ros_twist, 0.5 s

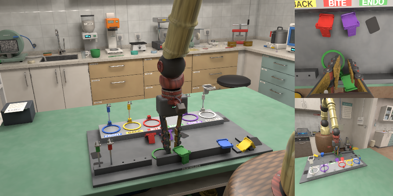R 525 -13 40, 0 0 -100, -19 -98 0, 22. Base. Camera -114 394 483, 84 -42 -34, -46 -89 -3

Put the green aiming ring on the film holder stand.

twist: {linear: {x: 0.001, y: -0.001, z: -0.018}, angular: {x: 0.00, y: 0.00, z: 0.00}}
gripper: {position: 0.000}
cmd_vel: {linear: {x: 0.000, y: 0.000}, angular: {z: 0.000}}
